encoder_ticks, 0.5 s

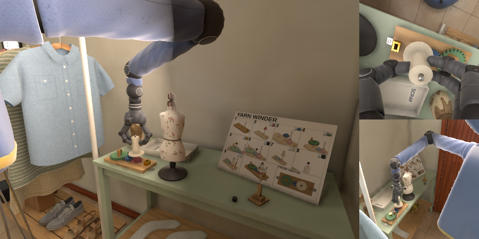R joints 94 14 -109 108 -69 0 62, 639 80 118, -2 5 -100, -51 86 5, 26, tips 0 -26 158, 15 23 160, -15 23 160. Torso joints 774. Base. Camera 130 -736 469, 69 69 -24, 70 -71 -1
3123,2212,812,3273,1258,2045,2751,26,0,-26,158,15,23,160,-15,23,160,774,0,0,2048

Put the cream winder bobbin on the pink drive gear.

3131,2216,820,3280,1252,2052,2755,32,0,-29,158,15,26,160,-15,27,160,774,0,0,2048
